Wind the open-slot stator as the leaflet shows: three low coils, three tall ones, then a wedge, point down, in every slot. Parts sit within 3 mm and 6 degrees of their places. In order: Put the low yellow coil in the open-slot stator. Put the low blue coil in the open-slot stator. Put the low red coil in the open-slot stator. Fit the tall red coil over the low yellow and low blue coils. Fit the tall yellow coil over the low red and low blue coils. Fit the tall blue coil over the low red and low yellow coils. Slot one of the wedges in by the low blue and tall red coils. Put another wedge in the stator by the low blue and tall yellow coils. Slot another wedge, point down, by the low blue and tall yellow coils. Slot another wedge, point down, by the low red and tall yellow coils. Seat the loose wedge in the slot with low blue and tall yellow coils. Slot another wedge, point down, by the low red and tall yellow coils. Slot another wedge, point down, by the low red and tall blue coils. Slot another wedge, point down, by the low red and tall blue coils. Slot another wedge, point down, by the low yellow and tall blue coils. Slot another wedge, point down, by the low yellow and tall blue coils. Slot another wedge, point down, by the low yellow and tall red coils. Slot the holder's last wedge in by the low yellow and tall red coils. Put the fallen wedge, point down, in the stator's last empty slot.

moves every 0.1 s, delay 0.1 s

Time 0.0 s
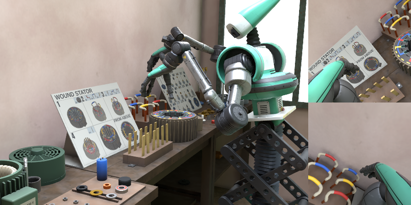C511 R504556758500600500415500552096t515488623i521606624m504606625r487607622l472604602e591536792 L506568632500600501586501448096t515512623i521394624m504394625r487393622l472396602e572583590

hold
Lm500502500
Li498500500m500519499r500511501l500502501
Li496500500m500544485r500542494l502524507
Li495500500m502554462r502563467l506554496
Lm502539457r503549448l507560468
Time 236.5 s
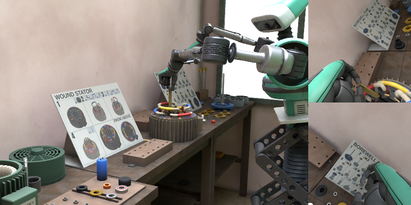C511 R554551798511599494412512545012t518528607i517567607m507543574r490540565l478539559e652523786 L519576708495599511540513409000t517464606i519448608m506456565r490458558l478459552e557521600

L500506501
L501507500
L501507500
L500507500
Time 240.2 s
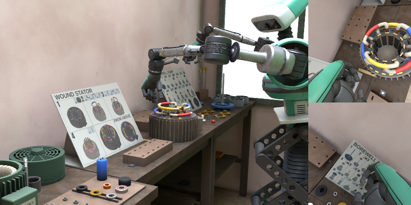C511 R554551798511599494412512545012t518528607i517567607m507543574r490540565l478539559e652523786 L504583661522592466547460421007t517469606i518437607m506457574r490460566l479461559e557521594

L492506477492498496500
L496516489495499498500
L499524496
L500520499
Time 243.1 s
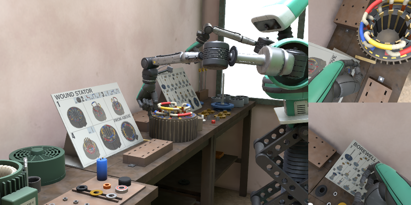C511 R554551798511599494412512545012t518528607i517567607m507543574r490540565l478539559e652523786 L501593653528587459546450426000t533422595i529390621m505460564r490463559l478463554e556526597

L497533506507503496500e497521510
L497536506506503496500e499521513
L498533508505502498500
L499531509503501499500
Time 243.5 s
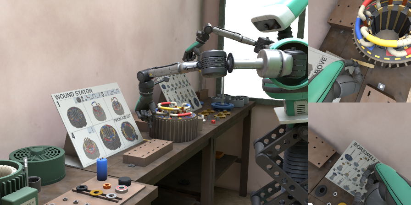C511 R554551798511599494412512545012t518528607i517567607m507543574r490540565l478539559e652523786 L499606656531588465540454420000t533422594i529390621m505460564r490462559l478463554e556533601

L500525509501501500500
L500519507
L500511504
L501505502
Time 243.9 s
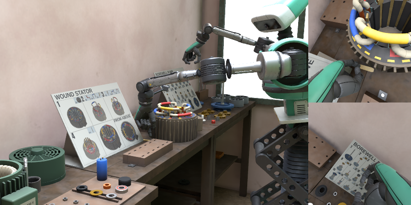C511 R554551798511599494412512545012t518528607i517567607m507543574r490540565l478539559e652523786 L499616659531589466539456419000t533422594i529390621m505460564r490463559l478463554e556541606

hold
hold
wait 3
L500501499
L499504498
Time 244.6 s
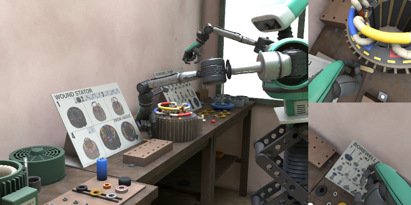C511 R554551798511599494412512545012t518528607i517567607m507543574r490540565l478539559e652523786 L499617659531589466539456419000t533422594i529390621m505460564r490463559l478463554e556541607

L499506499
L500506500
L500505500
L500505500
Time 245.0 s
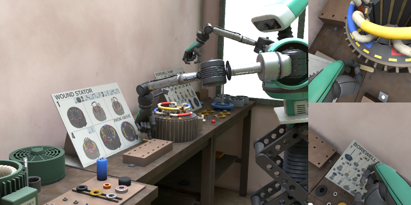C511 R554551798511599494412512545012t518528607i517567607m507543574r490540565l478539559e652523786 L499619659531589466539456419000t533422594i529390621m505460564r490463559l478463554e556543607

L501504500
L501499499
hold
hold
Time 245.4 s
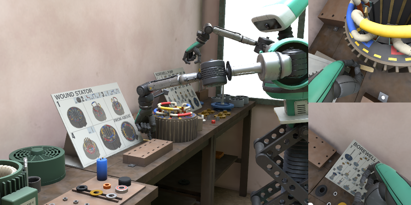C511 R554551798511599494412512545012t518528607i517567607m507543574r490540565l478539559e652523786 L499619659531589467539456419000t533422594i529390621m505460564r490463559l478463554e556543607

hold
hold
hold
L500500500
L500501501
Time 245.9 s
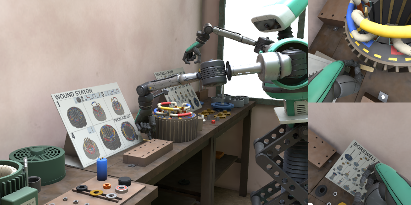C511 R554551798511599494412512545012t518528607i517567607m507543574r490540565l478539559e652523786 L499619659531589466539456419000t533422594i529390621m505460564r490463559l478463554e556543607

L500502501
L501502500
hold
hold
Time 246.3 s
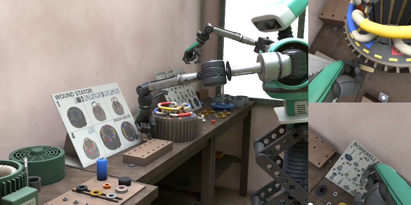C511 R554551798511599494412512545012t518528607i517567607m507543574r490540565l478539559e652523786 L499619659531589467539456419000t533422594i529391622m505460564r490463559l478463554e556543608

L500502499
L500502498
L499501497
L499501496i500498500
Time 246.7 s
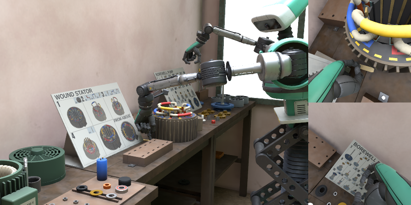C511 R554551798511599494412512545012t518528607i517567607m507543574r490540565l478539559e652523786 L499619659531589467539456419000t533422594i529391621m505460564r490463559l478463554e556543607

L500502495
L503502494
L506501493i498500500
L509501491i498502500
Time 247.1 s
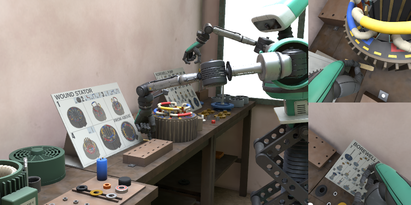C511 R554551798511599494412512545012t518528607i517567607m507543574r490540565l478539559e652523786 L499619658531589467539457419000t533422594i530387621m505460564r490463559l478463554e556543606

L511502489
L513502489
L513501490498500500500i500502501
L513500491497500501500
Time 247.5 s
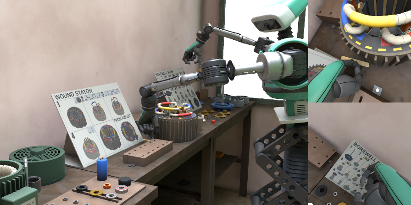C511 R554551798511599494412512545012t518528607i517567607m507543574r490540565l478539559e652523786 L503620654531589467539456419000t533422594i528389621m505460564r490463559l478463554e556542598

L513499492497500503500
L514500492497500503500i501500500
L513500492498500503500
L513500492497500503500
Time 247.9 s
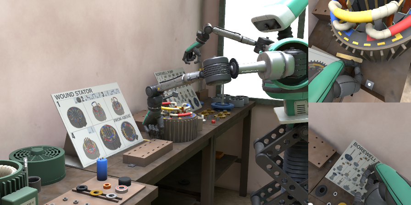C511 R554551798511599494412512545012t518528607i517567607m507543574r490540565l478539559e652523786 L509620651528589463541455421000t533422594i528390622m505460564r490463559l478463554e557539590

L513500492497500503500
L514501492497500503500
L514501491497500503500
L514501492497500503500
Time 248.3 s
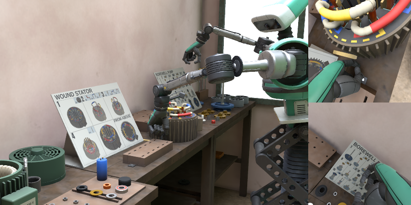C511 R554551798511599494412512545012t518528607i517567607m507543574r490540565l478539559e652523786 L514620647523589460543454422000t533422594i529389621m505460564r490463559l478463554e559536584

L514501492496500503500i500502501
L514501493496500502500
L515502493496500502500i500503501
L515502493496500502500
